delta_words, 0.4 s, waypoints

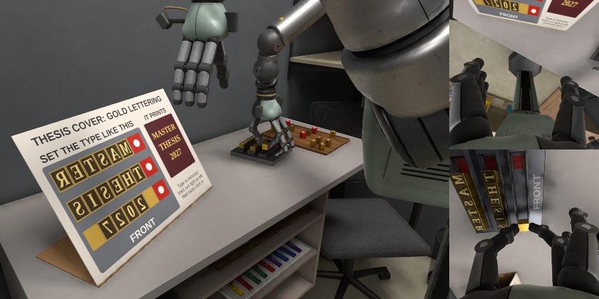R 138 399 1012, 5 100 -1, 84 -5 -54, 13, tips 0 -17 144, 23 80 144, 0 14 146, -23 78 146. L -29 137 619, 0 100 0, 38 0 92, 126, tips 0 76 145, 23 -74 147, 0 -74 147, -23 -74 147. Base. Camera 1316, 0 39 92, 100 -1 0

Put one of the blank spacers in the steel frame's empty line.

R down 11 near 1 tipaway 0 close 13t500514494i500500500m500480490r500500500 L right 0 tipaway 0 B500500500
